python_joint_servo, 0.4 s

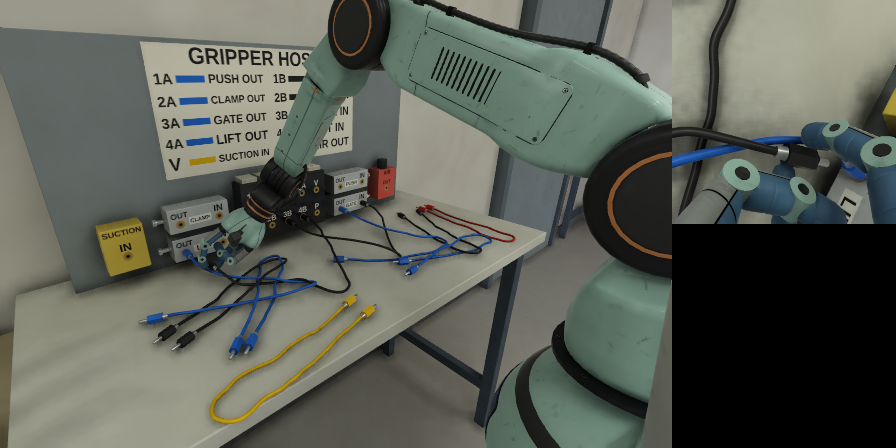R joints -3 53 81 68 36 -72, 641 172 38, 30 57 -77, 87 17 47, 33, tips 0 28 102, 20 11 146, -19 11 147. Torso joints 281. Base. Camera -57 398 413, 72 -59 -37, -63 -77 -1
arm.servo_j([-0.049, 0.928, 1.410, 1.186, 0.631, -1.256])
arm.gripper.move(0.033)
arm.move_thumb(0.000, 0.028, 0.102)
arm.move_index(0.020, 0.011, 0.146)
arm.move_middle(-0.019, 0.011, 0.147)
torso.move(0.281)
base.move(0.000, 0.000, 0.000)

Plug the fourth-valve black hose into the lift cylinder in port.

arm.servo_j([-0.048, 0.939, 1.397, 1.184, 0.632, -1.253])
arm.gripper.move(0.032)
arm.move_thumb(0.000, 0.029, 0.102)
arm.move_index(0.020, 0.011, 0.147)
arm.move_middle(-0.019, 0.011, 0.146)
